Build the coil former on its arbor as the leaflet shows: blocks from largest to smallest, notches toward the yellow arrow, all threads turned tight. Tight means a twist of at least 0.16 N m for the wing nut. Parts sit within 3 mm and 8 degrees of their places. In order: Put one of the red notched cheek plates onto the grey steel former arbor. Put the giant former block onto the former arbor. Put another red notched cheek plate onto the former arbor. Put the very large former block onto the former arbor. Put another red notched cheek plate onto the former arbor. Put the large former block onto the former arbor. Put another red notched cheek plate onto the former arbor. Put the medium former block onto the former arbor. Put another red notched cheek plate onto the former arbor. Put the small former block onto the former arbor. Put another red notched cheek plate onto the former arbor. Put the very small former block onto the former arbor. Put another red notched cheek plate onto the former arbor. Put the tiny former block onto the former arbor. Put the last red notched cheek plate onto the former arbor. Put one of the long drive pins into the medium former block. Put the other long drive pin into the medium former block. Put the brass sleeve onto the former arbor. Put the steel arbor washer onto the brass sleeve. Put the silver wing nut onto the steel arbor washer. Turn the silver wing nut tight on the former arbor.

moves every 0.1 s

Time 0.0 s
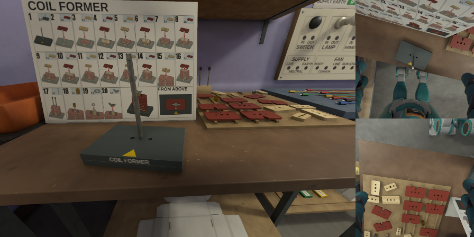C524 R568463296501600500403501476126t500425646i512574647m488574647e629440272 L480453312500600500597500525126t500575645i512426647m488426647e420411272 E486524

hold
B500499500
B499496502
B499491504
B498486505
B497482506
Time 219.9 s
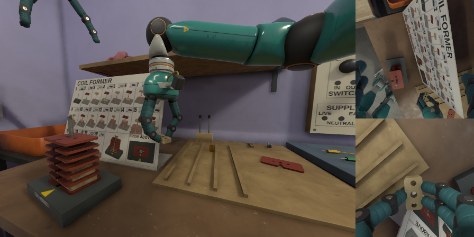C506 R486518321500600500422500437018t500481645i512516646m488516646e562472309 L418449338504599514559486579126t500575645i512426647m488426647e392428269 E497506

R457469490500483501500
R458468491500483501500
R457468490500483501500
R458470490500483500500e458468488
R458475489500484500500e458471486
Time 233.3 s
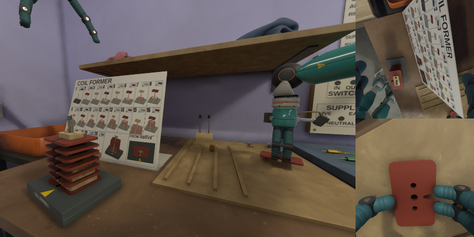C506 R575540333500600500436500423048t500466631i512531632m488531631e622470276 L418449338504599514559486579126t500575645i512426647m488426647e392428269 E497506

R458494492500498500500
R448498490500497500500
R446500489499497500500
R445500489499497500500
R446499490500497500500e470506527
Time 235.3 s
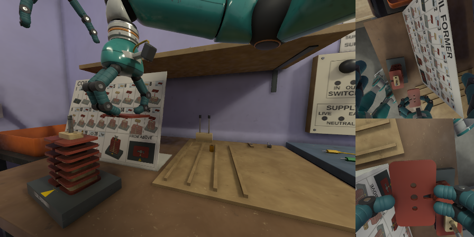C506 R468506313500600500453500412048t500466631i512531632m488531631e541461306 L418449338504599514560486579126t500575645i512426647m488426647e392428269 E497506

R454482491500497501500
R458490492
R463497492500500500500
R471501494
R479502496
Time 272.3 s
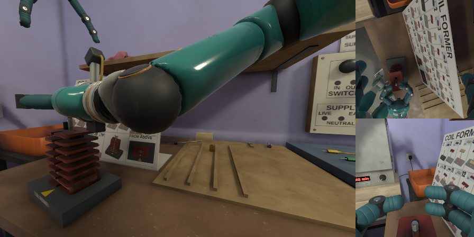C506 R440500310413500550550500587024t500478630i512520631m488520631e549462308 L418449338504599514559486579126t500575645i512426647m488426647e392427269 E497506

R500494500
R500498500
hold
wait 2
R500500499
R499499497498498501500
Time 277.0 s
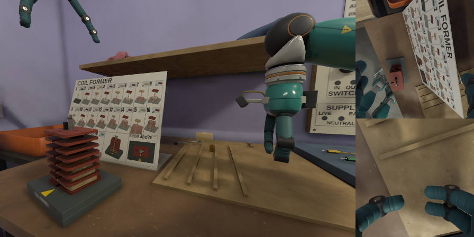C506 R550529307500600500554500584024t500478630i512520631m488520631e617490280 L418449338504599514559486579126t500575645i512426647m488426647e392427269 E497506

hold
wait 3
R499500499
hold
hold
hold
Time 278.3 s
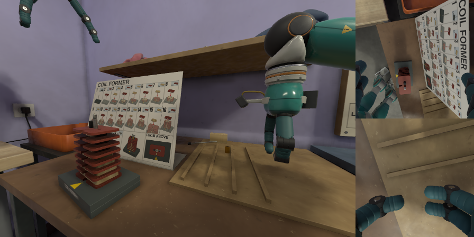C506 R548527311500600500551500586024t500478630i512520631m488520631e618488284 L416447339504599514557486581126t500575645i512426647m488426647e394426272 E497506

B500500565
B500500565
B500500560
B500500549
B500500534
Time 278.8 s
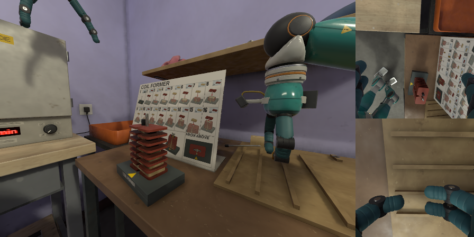C505 R548529310500600500553500585024t500478630i512520631m488520631e617491283 L417449340504599514559486580126t500575645i512426647m488426647e392428272 E497506

B500500517
hold
hold
hold
hold
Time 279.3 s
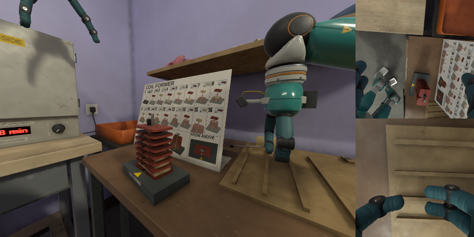C506 R553522310500600500553500584024t500478630i512520631m488520631e621483284 L421442341504599514559486580126t500575645i512426647m488426647e396421272 E497506

R504502505500501500500t500501500i500499500m500499500e503493498
R510504512500502500500e507487495
R518507522500503500500t500501500e509489492
R525510530500505500500t500501500
R528511537500505500500
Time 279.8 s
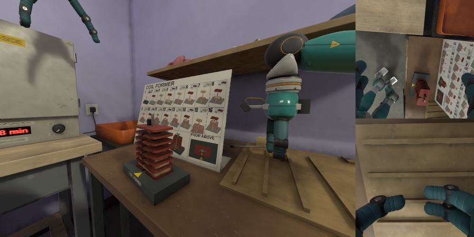C506 R562526321500600500559500581022t500480630i512519631m488519631e624480281 L422442341504599514559486580126t500575645i512426647m488426647e396421272 E497506

R527510540500504500500
R525507543
R523505545501501500500
R520503547
R517502547
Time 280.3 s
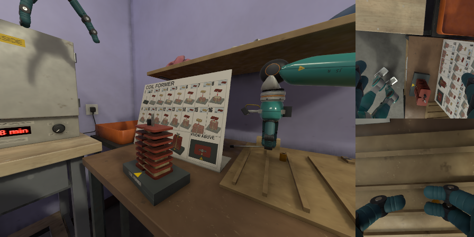C506 R575529345500600499561500579022t500480630i512519631m488519631e620481285 L421442341504599514559486580126t500575645i512426647m488426647e396421272 E497506

R509502546500499497500
R501503544499497494500
R492503542498496492500
R486503540497496490500
R481504535497496490500
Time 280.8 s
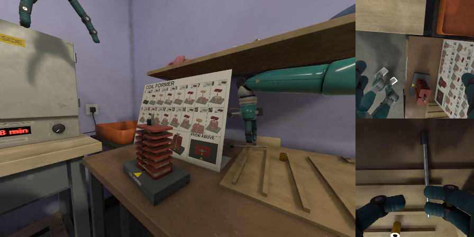C506 R573530368513599494557497582022t500480630i512519631m488519631e600480301 L421442341504599514559486580126t500575645i512426647m488426647e396421272 E497506

R479505530498497493500
R482505521500498496500
R486504513501499498500
R492503507
R496501502
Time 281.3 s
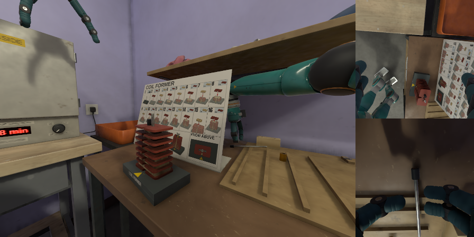C506 R567532376518598494554495584022t500480630i512519631m488519631e581478309 L421442341504599514559486580126t500575645i512426647m488426647e396421272 E497506

hold
hold
hold
hold
R503505502
R505509503501500501500
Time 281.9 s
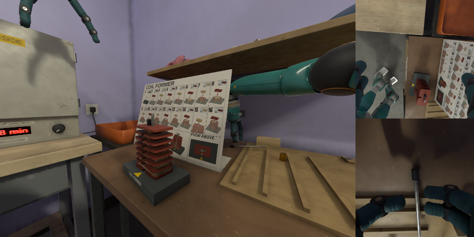C506 R567532376518598494554495584022t500480630i512519631m488519631e581478309 L422442341504599514559486580126t500575645i512426647m488426647e396421272 E497506

R505511502
R504510501
R502509500
R501507499
hold
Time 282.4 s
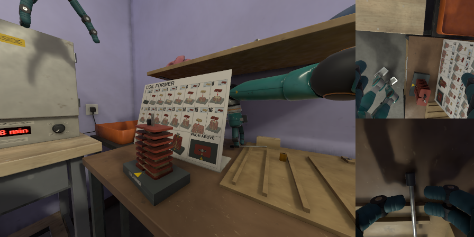C506 R569538377518598495554495584022t500480630i512519631m488519631e582481308 L421442341504599514559486580126t500575645i512426647m488426647e396421272 E497506

R500501500
hold
hold
Rt500504500i500496500m500496500
Rt500505500i500495500m500495500
Ri500495500m500495500
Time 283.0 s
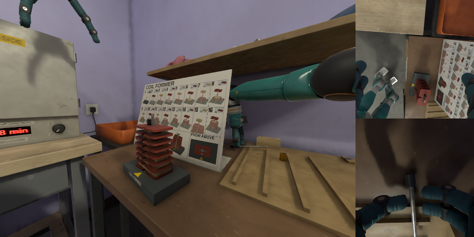C506 R569538377518598495554495584015t500484630i512515631m488515631e582481308 L421442341504599514559486580126t500575645i512426647m488426647e396421272 E497506

Rt500504500i500495500m500495500
Ri500495500m500495500
Rt500503500i500495500m500495500
Rt500504500i500495500m500495500
Rt500504500i500495500m500495500
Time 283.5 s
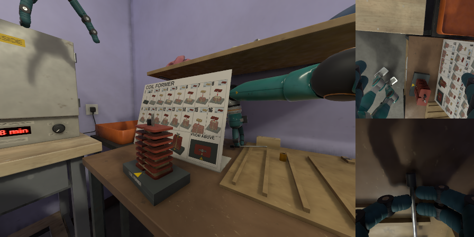C506 R569538377518598495554495584003t500488630i512508631m488508631e582481308 L421442341504599514559486580126t500575645i512426647m488426647e396421272 E497506

Rt500504500i500495500m500495500
Rt500504500
Rt500501499i500499499m500499499
Rt500503497i500497498m500498498
Ri500497497m500497497
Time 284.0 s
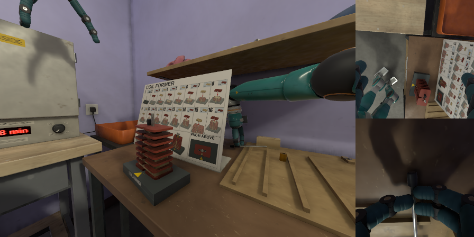C506 R569538377518598495554495584000t500490630i512507631m488507631e582481308 L422442341504599514559486580126t500575645i512426647m488426647e396421272 E497506

Rt500504497i500496498m500496498
hold
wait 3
R501500500
hold
hold
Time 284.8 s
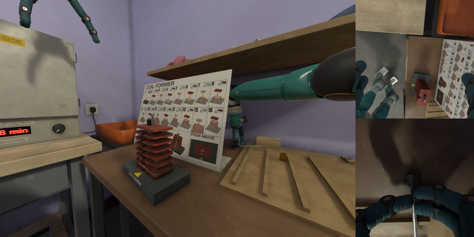C506 R569538377518598495554495584000t500490630i512506631m488506631e582481308 L422442341504599514559486580126t500575645i512426647m488426647e396421272 E497506

hold
R500498500
R500494500
R501491500
R501489499
R502487499
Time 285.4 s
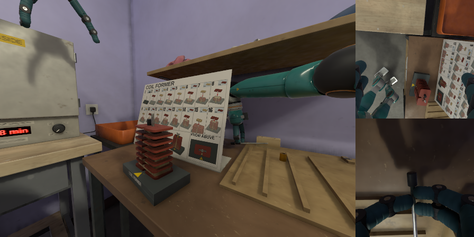C506 R569534376518598495554495584000t500490630i512506631m488506631e583479308 L422442341504599514559486580126t500575645i512426647m488426647e396421272 E497506

R502487499
R502492499
hold
R500500500
hold
R500500499
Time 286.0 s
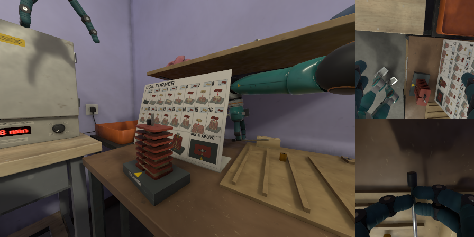C506 R570531376518598495554495584000t500490630i512506631m488506631e584478308 L421442341504599514559486580126t500575645i512426647m488426647e396421272 E497506

R504499493500501502500
R509497485501502504500
R515496476503504506500
R518495469503505507500
R516495464503505508500
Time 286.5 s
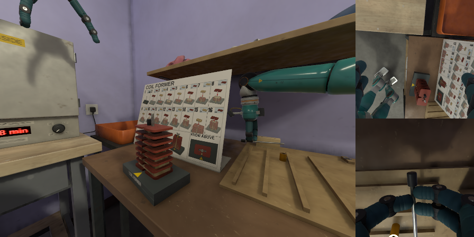C506 R576530364508600498560497580000t500490630i512506631m488506631e602480300 L422442341504599514559486580126t500575645i512426647m488426647e396421272 E497506

R511495463502506508500e543507468
R504496461501506506500
R498497459500506503500
R491498459500506501500
R485499460499506501500
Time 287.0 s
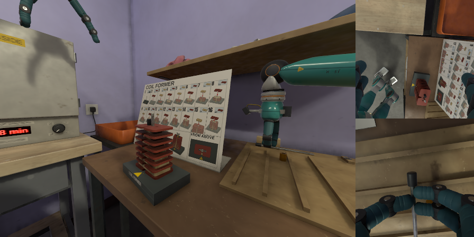C506 R575528343501600501568499573000t500490630i512506631m488506631e620481285 L422442341504599514559486580126t500575645i512426647m488426647e396421272 E497506

R481500462499506501500
R480500462499505500500
R480499463499505500500
R480497463499506500500
R479494465499507500500
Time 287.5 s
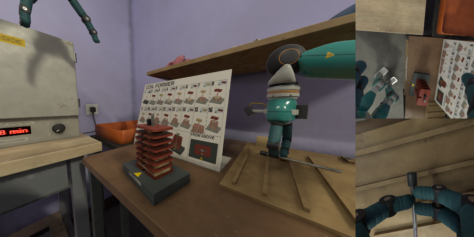C506 R564528322500600501576499565000t500490630i512506631m488506631e625481280 L421442341504599514559486580126t500575645i512426647m488426647e396421272 E497506

R478491469499507500500
R477487473499507500500
R477485475499508500500e494488510
R481486480499507500500e494487510
R487490486500505500500
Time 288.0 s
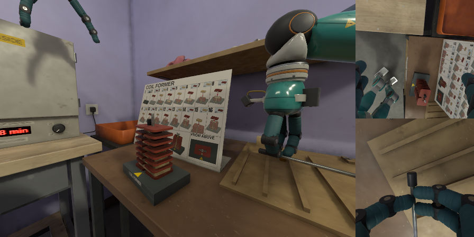C506 R553521309501600500584499555000t500490630i512506631m488506631e622477284 L421442341504599514559486580126t500575645i512426647m488426647e396421272 E497506

R493495492
hold
R500500500
hold
B500500499
B500500490
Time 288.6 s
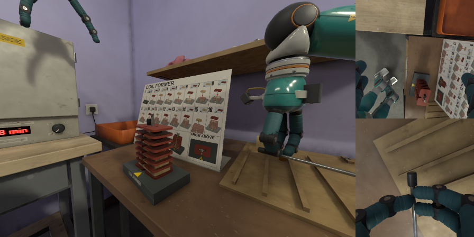C506 R552520308500600500584500554000t500490630i512506631m488506631e621477285 L422442341504599514559486579126t500575645i512426647m488426647e396421272 E497506

B500500475
B500500459
B500500445
B500500437
Rt500504498i500496497 B500500434
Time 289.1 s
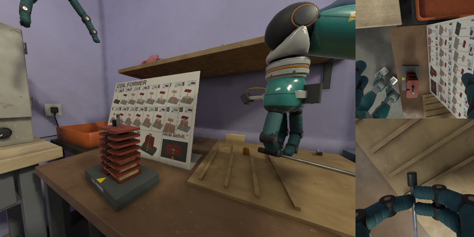C506 R555524302500600500586500551000t500490630i512506631m488506631e621481280 L425446339505599514561486578126t500575645i512426647m488426647e396425268 E497506

B500500437
B500500445
B500500458
B500500475
B500500491
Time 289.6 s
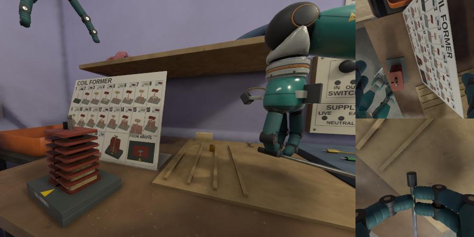C506 R549527304500600500585500553000t500490630i512506631m488506631e618484281 L419448338504599514560486579126t500575645i512426647m488426647e392427269 E497506

hold
hold
hold
hold
hold
R496500500501499501500
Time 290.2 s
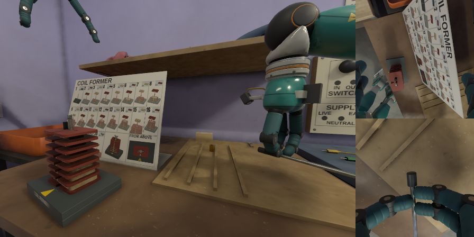C506 R548527304500600500585500553000t500490630i512506631m488506631e618484281 L418448338504599514560486579126t500575645i512426647m488426647e392427269 E497506

R489502501502497503500e499497502
R481503501503494506500e499494503
R474503501504491509500e498492504
R468503501505489512500e497491504
R464502501506488515500e499489502
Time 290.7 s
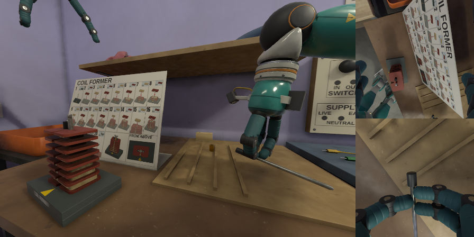C506 R535528305484599506575508566000t500490630i512506631m488506631e616481283 L418448338504599514560486579126t500575645i512426647m488426647e392427269 E497506

R461500501506488517500e501488501
R461498500505488519500e500488500
R462496501505488520500e501488499
R463494502504488520500e501489500
R466492503503490519500e498490502
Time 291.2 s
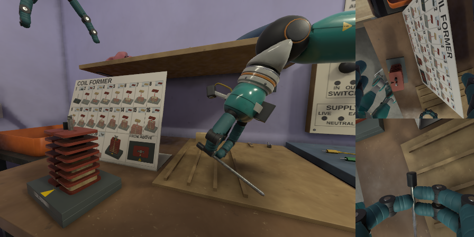C506 R513527306451587507553523582000t500490630i512506631m488506631e615475284 L418449338504599514559486579126t500575645i512426647m488426647e392428269 E497506

R470490504502492518500e498490502
R475489504502494516500e499491501
R480490504501495514500e499493501
R485492503500497511500e499495501
R491495503500499507500e498497501
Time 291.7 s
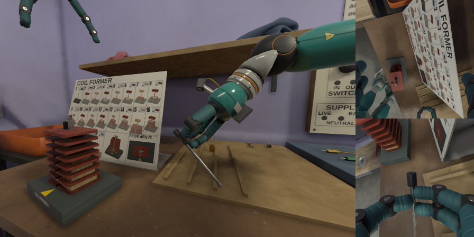C506 R502521307430572503538533586000t500490630i512506631m488506631e614471285 L418448338504599514559486579126t500575645i512426647m488426647e392427269 E497506

R496497502
hold
R500500500
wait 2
R499499500501500501500
R497498501501499502500
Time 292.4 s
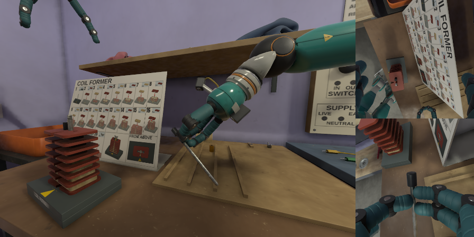C506 R501521308429570504537533587000t500490630i512506631m488506631e614470285 L418449338504599514559486579126t500575645i512426647m488426647e392428269 E497506

R494496502502499505500e500496500
R491492504504499508500i500497498m500496497e499491500
R489488506506499510500e501490499
R488485508508499513500e500489499
R488482512510500515500e500488499
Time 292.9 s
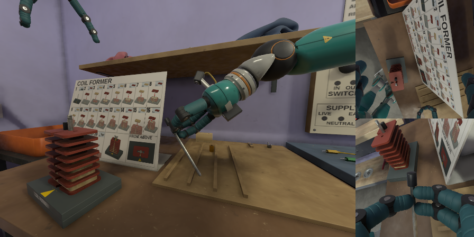C506 R496516310419558508530530590000t500490630i512506631m488506631e614466285 L418449338504599514559486579126t500575645i512426647m488426647e392428269 E497506

R490479515512501516500e500490499
R493475518513503517500e500488498 Le500499500
R497474519514504516500e500488496
R501474520515506515500e501487496
R505474521515507515500e499486497
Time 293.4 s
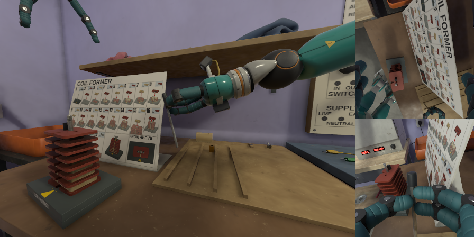C506 R492502320407528523528515595000t500490630i512506631m488506631e614460284 L418449338504599514559486579126t500575645i512426647m488426647e392428269 E497506

R508476520514508513500e500491497
R510476518513507511500e502491496
R510484514510506508500e499493498
R508487511508505506500e500493498
R505491507505504504500
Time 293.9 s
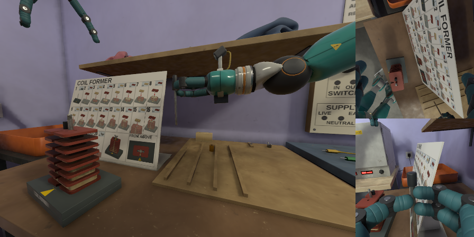C506 R497491328407505537537502593000t500490630i512506631m488506631e614455282 L418448338504599514559486579126t500575645i512426647m488426647e392428269 E497506

hold
R501500500
hold
R500500500
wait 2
R493499497
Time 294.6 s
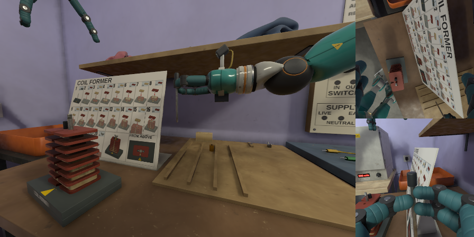C506 R498489330408502539539500592000t500490630i512506631m488506631e614455282 L418448338504599514560486579126t500575645i512426647m488426647e392427269 E497506

R485497493
R475495488500501500500
R468493485
R464493483500502500500
R464493483
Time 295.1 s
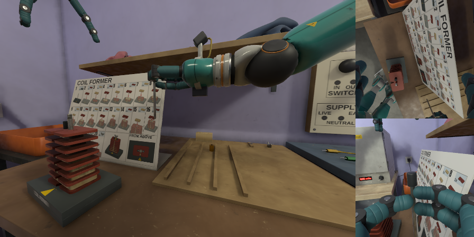C506 R482486323409502541541500591000t500490630i512506631m488506631e603450290 L418448338504599514560486579126t500575645i512426647m488426647e392427269 E497506

R464493483500502500500e459481519
R464493483
R464495483500502500500
R465496484
R469499486
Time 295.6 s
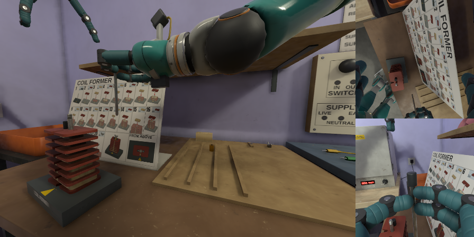C506 R463483314410501544544500590000t500490630i512506631m488506631e580443300 L418448338504599514559486579126t500575645i512426647m488426647e393427269 E497506

R473502489
R476505490
R478507491
R481508493
R485506495
